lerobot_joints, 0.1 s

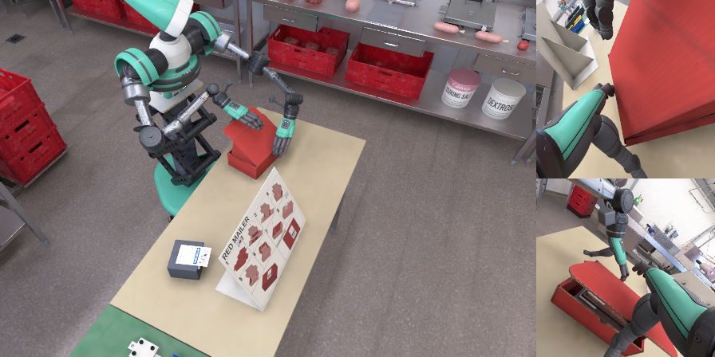R joints 61 33 -69 127 15 -88 67, 466 0 952, 28 5 -96, 94 17 28, 96, tips 16 -37 106, 21 129 107, 4 130 108, -13 131 104, -31 124 85. L joints 70 21 -56 58 79 -76 -52, 604 88 863, -2 13 -99, -20 97 13, 96, tips 16 36 106, 17 -130 106, 4 -130 108, -12 -131 104, -31 -125 83. Torso joints 250. Base. Camera 1303 -983 2119, -38 52 -77, 80 60 1
{"right_j1.pos": 60.9, "right_j2.pos": 32.7, "right_j3.pos": -68.9, "right_j4.pos": 126.9, "right_j5.pos": 14.8, "right_j6.pos": -88.5, "right_j7.pos": 67.3, "right_grip.pos": 100, "right_thumb_x.pos": 15.8, "right_thumb_y.pos": -36.7, "right_thumb_z.pos": 105.9, "right_index_x.pos": 21.3, "right_index_y.pos": 129.4, "right_index_z.pos": 107.4, "right_middle_x.pos": 3.9, "right_middle_y.pos": 130.2, "right_middle_z.pos": 108.4, "right_ring_x.pos": -12.6, "right_ring_y.pos": 130.8, "right_ring_z.pos": 104.2, "right_little_x.pos": -30.5, "right_little_y.pos": 124.1, "right_little_z.pos": 84.6, "left_j1.pos": 70.1, "left_j2.pos": 20.7, "left_j3.pos": -56.1, "left_j4.pos": 58.1, "left_j5.pos": 79.4, "left_j6.pos": -76.2, "left_j7.pos": -52.1, "left_grip.pos": 100, "left_thumb_x.pos": 15.5, "left_thumb_y.pos": 36.4, "left_thumb_z.pos": 106.3, "left_index_x.pos": 17.4, "left_index_y.pos": -130.1, "left_index_z.pos": 106.1, "left_middle_x.pos": 3.5, "left_middle_y.pos": -129.9, "left_middle_z.pos": 108.0, "left_ring_x.pos": -12.4, "left_ring_y.pos": -130.9, "left_ring_z.pos": 104.1, "left_little_x.pos": -30.7, "left_little_y.pos": -125.1, "left_little_z.pos": 83.2, "t1.pos": 249.9, "forward.pos": 0.0, "left.pos": 0.0, "turn_left.pos": 0.0}

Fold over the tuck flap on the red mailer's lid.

{"right_j1.pos": 58.3, "right_j2.pos": 34.4, "right_j3.pos": -72.4, "right_j4.pos": 128.7, "right_j5.pos": 2.8, "right_j6.pos": -86.4, "right_j7.pos": 71.5, "right_grip.pos": 100, "right_thumb_x.pos": 14.7, "right_thumb_y.pos": -36.3, "right_thumb_z.pos": 106.1, "right_index_x.pos": 21.3, "right_index_y.pos": 129.5, "right_index_z.pos": 107.3, "right_middle_x.pos": 3.9, "right_middle_y.pos": 130.2, "right_middle_z.pos": 108.4, "right_ring_x.pos": -12.7, "right_ring_y.pos": 131.2, "right_ring_z.pos": 104.7, "right_little_x.pos": -30.9, "right_little_y.pos": 125.4, "right_little_z.pos": 83.7, "left_j1.pos": 70.1, "left_j2.pos": 20.4, "left_j3.pos": -56.2, "left_j4.pos": 57.7, "left_j5.pos": 79.7, "left_j6.pos": -76.7, "left_j7.pos": -53.2, "left_grip.pos": 100, "left_thumb_x.pos": 15.5, "left_thumb_y.pos": 36.6, "left_thumb_z.pos": 106.2, "left_index_x.pos": 25.4, "left_index_y.pos": -129.3, "left_index_z.pos": 108.1, "left_middle_x.pos": 3.6, "left_middle_y.pos": -129.9, "left_middle_z.pos": 108.0, "left_ring_x.pos": -12.4, "left_ring_y.pos": -130.9, "left_ring_z.pos": 104.1, "left_little_x.pos": -30.4, "left_little_y.pos": -125.2, "left_little_z.pos": 83.1, "t1.pos": 249.6, "forward.pos": -0.3, "left.pos": 0.0, "turn_left.pos": 0.0}
